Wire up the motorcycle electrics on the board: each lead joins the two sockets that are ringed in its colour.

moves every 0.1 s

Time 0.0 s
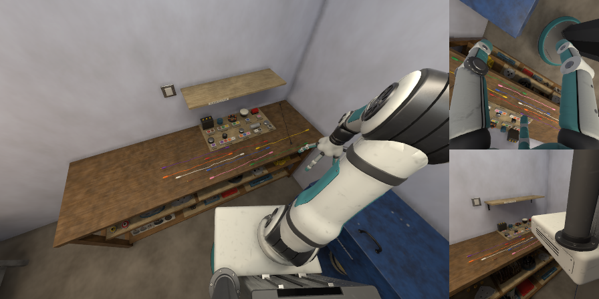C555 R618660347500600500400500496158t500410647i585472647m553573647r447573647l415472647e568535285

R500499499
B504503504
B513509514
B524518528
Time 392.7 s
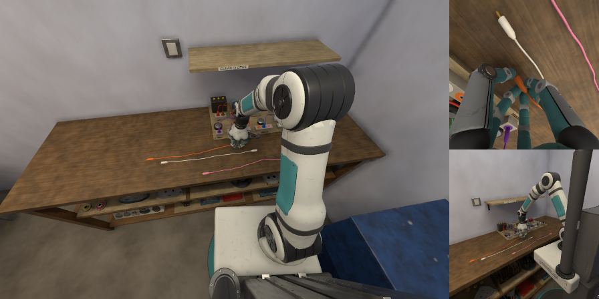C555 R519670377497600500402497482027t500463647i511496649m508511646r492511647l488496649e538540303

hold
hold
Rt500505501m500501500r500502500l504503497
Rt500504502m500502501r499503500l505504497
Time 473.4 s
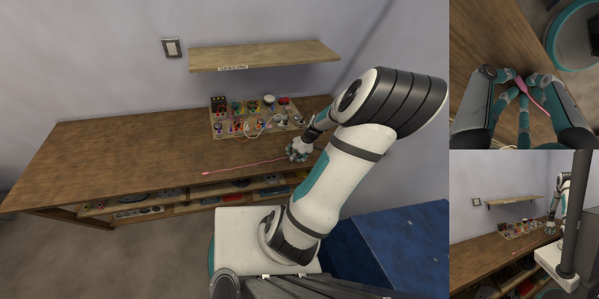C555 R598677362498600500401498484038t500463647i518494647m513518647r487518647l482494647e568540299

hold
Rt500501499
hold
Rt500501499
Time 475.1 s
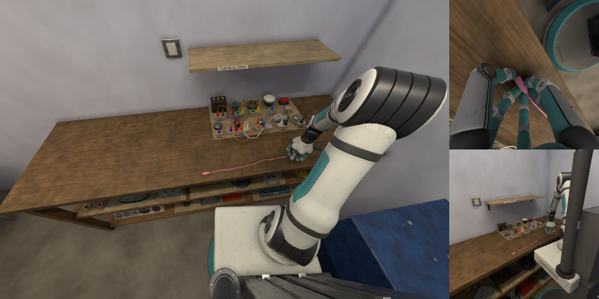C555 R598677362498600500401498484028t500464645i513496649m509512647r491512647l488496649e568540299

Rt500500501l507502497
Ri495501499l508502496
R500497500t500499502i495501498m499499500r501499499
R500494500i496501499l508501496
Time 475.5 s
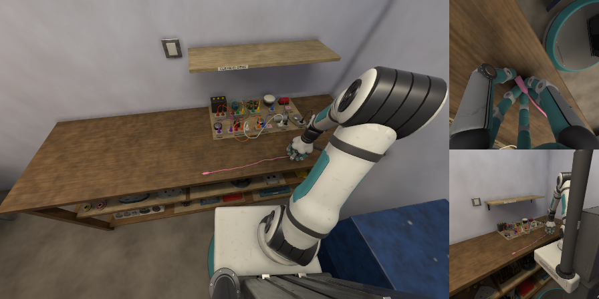C555 R598677362498600500401498484028t500463646i513497649m509512647r491512647l489497649e568540299

R500491499m498498499l509501496
R500488499i496500498l509500496
R500487499m497497498
R500487499
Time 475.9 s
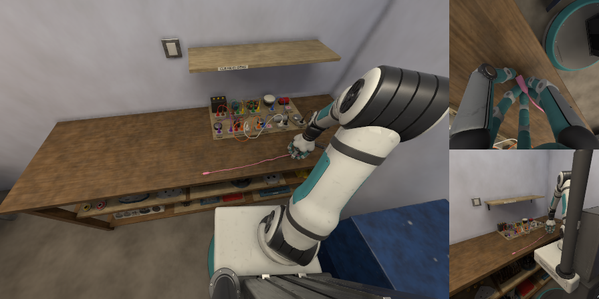C555 R598672362498600500401498484027t500463647i514497650m508511647r492511646l490496648e566539296

R500491499
R500496499
hold
hold
Rt500504502m500501500l502503498
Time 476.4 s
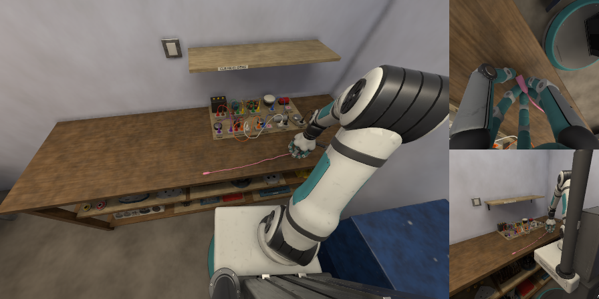C555 R598670362498600500401498484027t500463647i514497650m508511647r492511646l490495648e566538295

Rl503505497
Rt500504502i496500498l503506497
Rt500506501m499500499l506505496
Rt500507500m498499498l507504495
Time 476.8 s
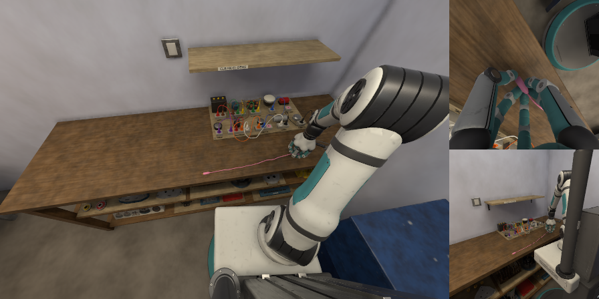C555 R598670362498600500401498484025t500469649i513497649m509512647r492512647l489499648e566538295

Rt500508499m498498498l508502496
hold
hold
hold
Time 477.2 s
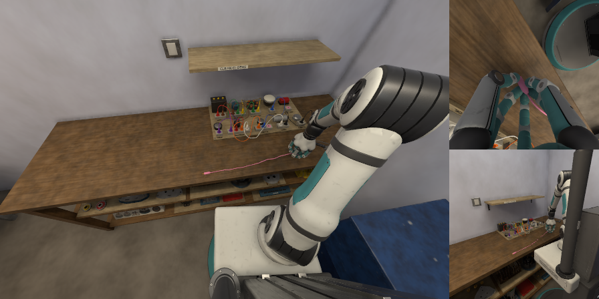C555 R598670362498600500401498484020t500474649i514497649m508512646r492512647l490499648e566538295

hold
hold
Rt500506498m500500501r499499500l503499499
Rt500509498m499498501l505497498
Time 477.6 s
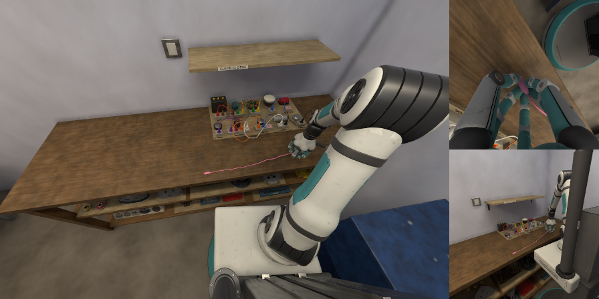C555 R598670362498600500401498484019t500477648i514497649m508512646r492512647l489498648e566538295

Rt500509498m498497500l508497497
Rt500509498m499499500l510497496
Rt500509497
Rt500509496m501501499
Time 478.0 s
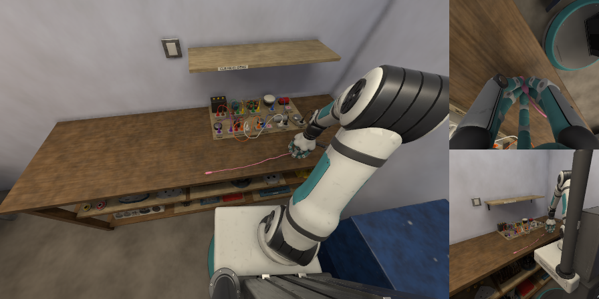C555 R598670362498600500401498484014t500484647i515497650m508512647r491512647l491497648e566538295

Rt500506496i495500498m502502500
hold
hold
Rt500493502m499498499l500501499
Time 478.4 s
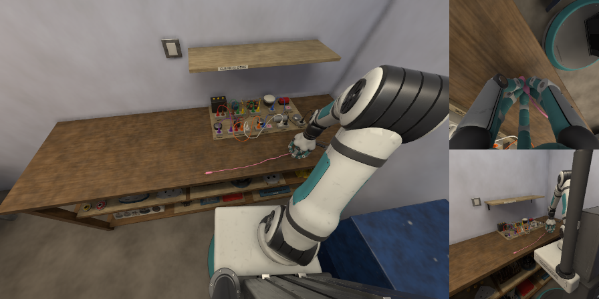C555 R598670362498600500401498484014t500486645i515498650m510513647r491512647l492497647e566538295

Rt500489503i495500498l499501499
Rt500488504l498502499
Rt500495502m499499500l501502498
Rt500503500l505503497
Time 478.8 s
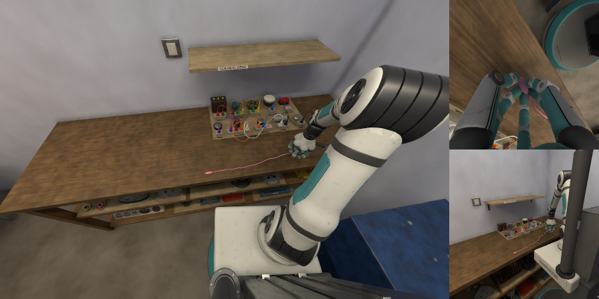C555 R598670362498600500401498484020t500475649i514498649m509512647r491512647l489497647e566538295

Rt500506498i494500497m499499500r501499500l502500499
R500497499t500509498m497496500r503496500
R500494499t500508499m497495500
R500491499m497495500r503495500
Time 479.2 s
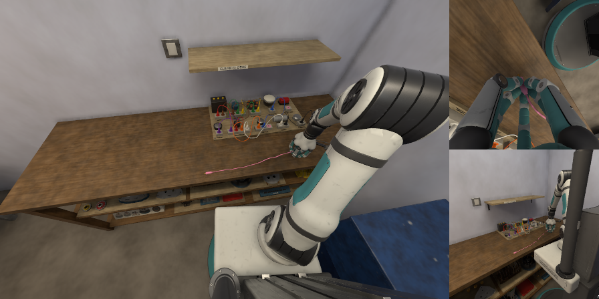C555 R598669362498600500401498484012t500483648i512497649m507510648r493510648l488497648e565538295

R500489499t500502499m498497498r502498498l504500498
R500487499t500508495i485504491m493490492r507490492l514504492
R500486499t500515490i476507484m487483485r512483485l522507485
R500485499t500518488i471509478m485478480r515479481l528509479
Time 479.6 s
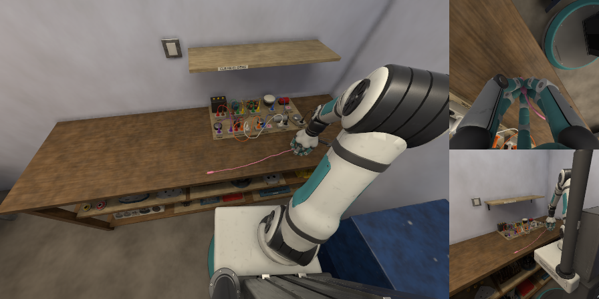C555 R598663362498600500401498484007t500485646i511497648m506509646r494508646l489497647e564536292

R500486499t500517490m486479482r514480483
R500492499i472509479m486480483l527509480
R500497499t500515491i473509480l526509481
hold
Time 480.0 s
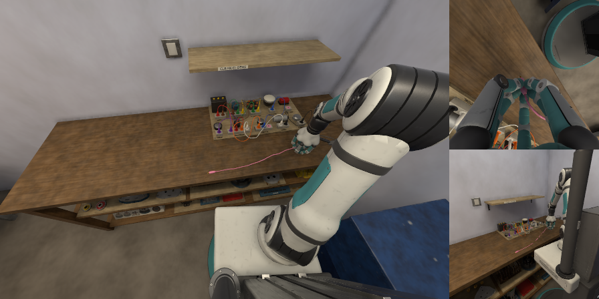C555 R598661362498600500401498484006t500486646i511497647m505508646r494508646l489497647e563535290

hold
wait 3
R495491506501502500500i474509481m488481484r513482485
R489484514503505501500t500513492i476508483m489482486r512483487l523508483
R486486520505510502500t500512493i477508485m490483488r511484489l522507485
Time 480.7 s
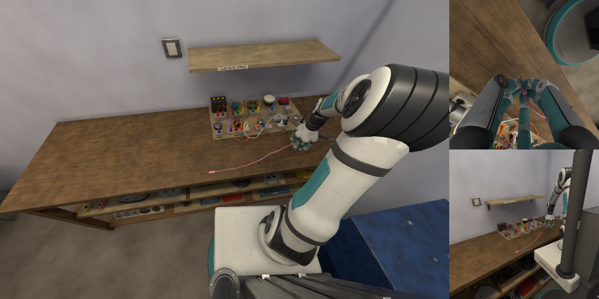C555 R596657365497600502401497487007t500486646i511497647m506508646r494508646l489497647e562535289

R486492521505515503500t500511493i478507485m490484488r510485489l521507485
R487497520505517504500t500511494i478507486m491485489l520507487
R488499518505517504500t500510494i479507486r509486490
R490500517504518505500
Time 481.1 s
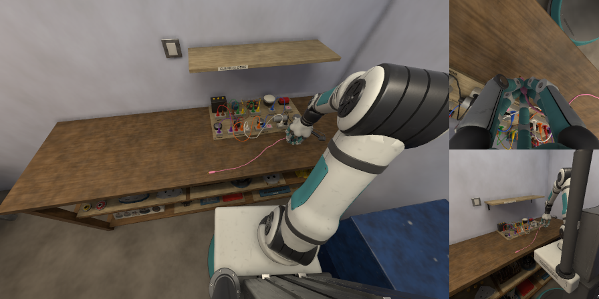C555 R589656375493599511401492514007t500486646i511497648m506508646r494508646l489497647e561535291

R490500516504518506500m491486490
R491500514504517506500r508487490l519507487
R491500513503517505500i480507486
R491500514503517505500i480506487m490486489r510486489l519506488
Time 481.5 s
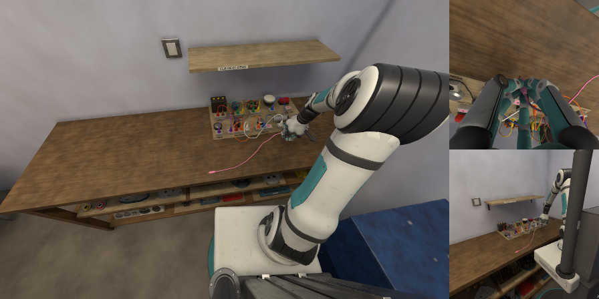C555 R585656382489598518409483539007t500486646i511497648m506509646r494508646l489497647e561536293

R492500514503517506500
R492500514503518507500
R491500514503518507500
R491500514502517507500
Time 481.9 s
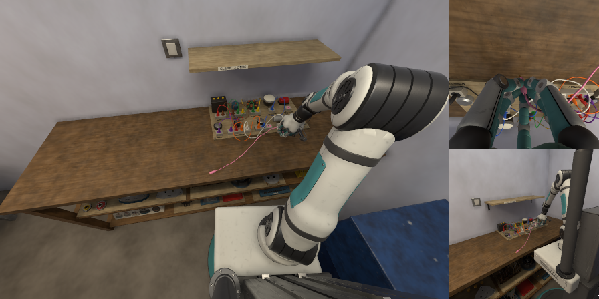C555 R582656388486596524423474558007t500486646i511497648m506509646r494508646l489497647e561537295

R491500514502517507500
R490501516502517507500
R489501517502516507500
R489502520501516507500
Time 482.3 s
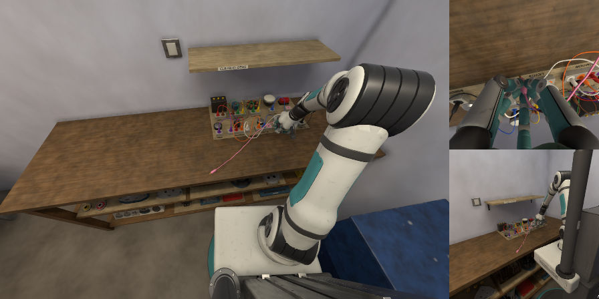C555 R577657395483594530442466574007t500486646i511497648m506509646r494508646l489497647e561538298

R489504521501515507500
R491508520501510505500
R494509516501505503500
R497506508
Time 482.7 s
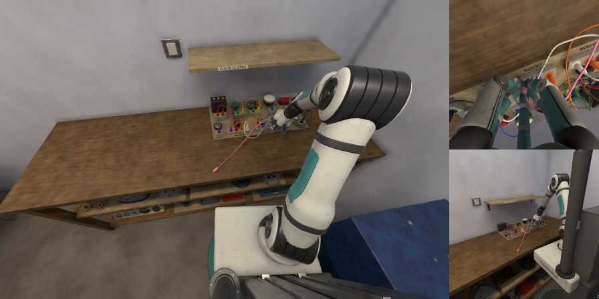C555 R573661404481592533458461582007t500486646i511497648m506509646r494508646l489497647e561542304

hold
hold
hold
R500501504
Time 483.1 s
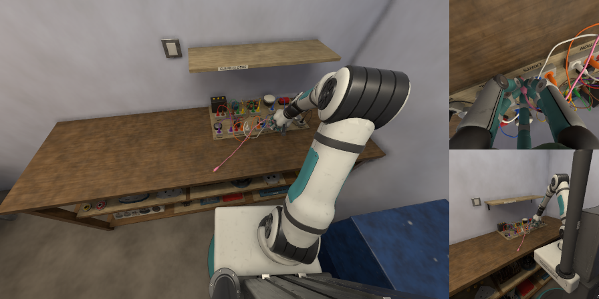C555 R573661405481592534458461582007t500486646i511497648m506509646r494508646l489497647e561542305

R499502508500500501500
R499502511
R498500512
R498500512
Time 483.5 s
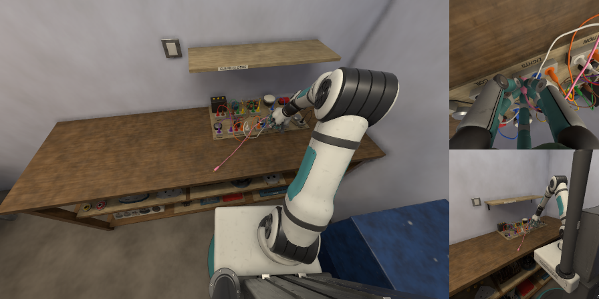C555 R572662409480592534458461582007t500486646i511497648m506509646r494508646l489497647e562544308

R498499512500500501500
R499499511
R499499510
R499499508
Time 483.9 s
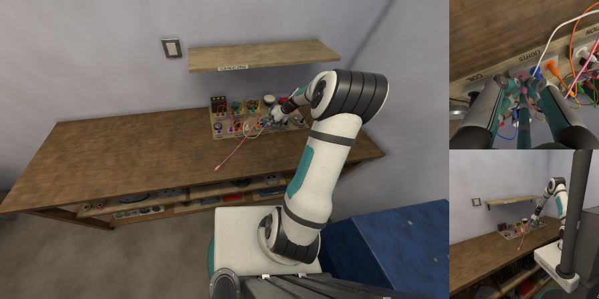C555 R571662414479592533458461582007t500486646i511497648m506509646r494508646l489497647e562547312

R499499507
hold
hold
R500498499
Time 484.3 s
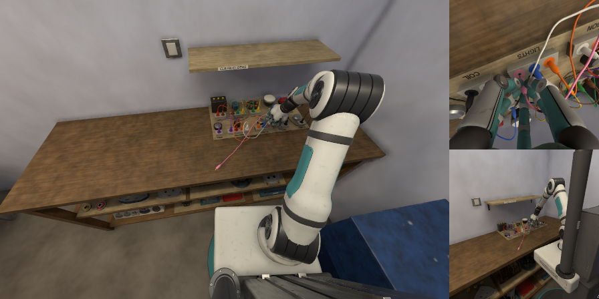C555 R571662416479592533458461582007t500486646i511497648m506509646r494508646l489497647e562548313

hold
Rt500512493i477507485m489484487r511484487l521507486
R500499498500503499500t500515490i473508480m486480483r514481483l526508481
R499499498500505499500t500516491i472508480r514480483
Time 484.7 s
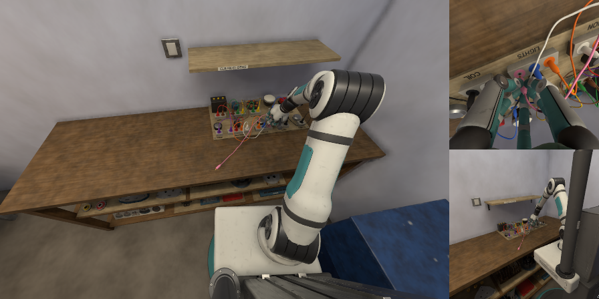C555 R571662416481592534460461583006t500486645i511497648m505508646r494508646l489497647e561548312

R499500498t500516490m486480482
R500502498r514480483
R500503499500501500500
R500503499
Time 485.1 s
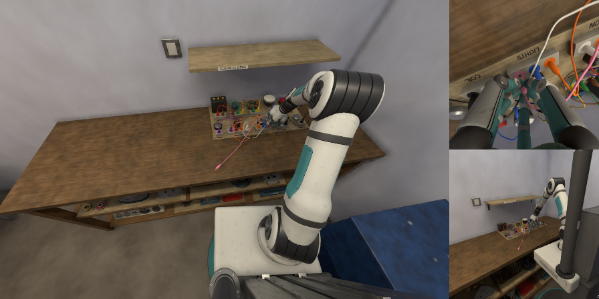C555 R571663416482592534462461584006t500486646i511497648m505508646r494508646l489497647e561547312

R500503499
R501503499
R501503499
R500504499
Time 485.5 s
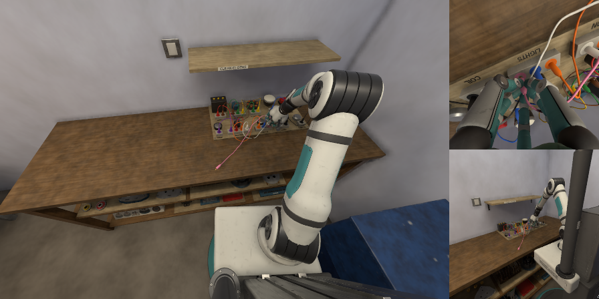C555 R571664416482592535463461584006t500486645i511497648m505508646r494508646l489497647e561548313

hold
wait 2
R500503499t500523484i464511468m481472472r520473472l535511470
R500505500t500525482i461512464m479470468r521471468l537512466
R500507500r521470468l538512465
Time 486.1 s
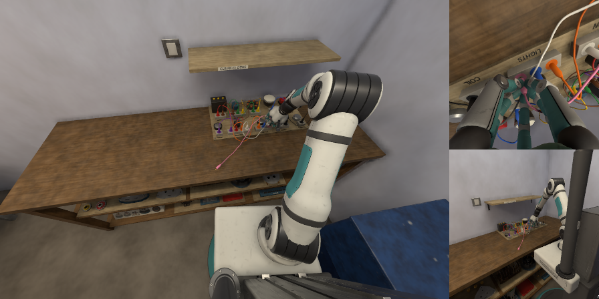C555 R571665416482592535463461584005t500487645i510498647m505508646r495508645l490497647e561548314

R499508500i461512464
R499509500t500524482
R499509501
R499509500
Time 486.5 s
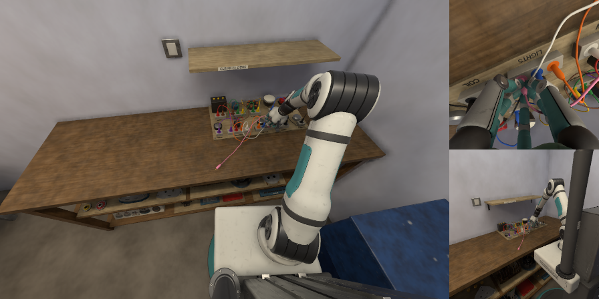C555 R571666416482592535463461584005t500487645i510498647m505509646r495508645l490498646e562549315

R499510501
hold
R499510501
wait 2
R500507500
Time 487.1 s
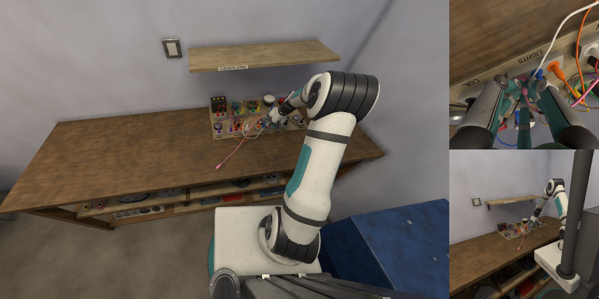C555 R571666417482592535463461584005t500488644i510498647m505509646r495508645l490498646e562549315

R500504499
R500501499
R500499499
hold
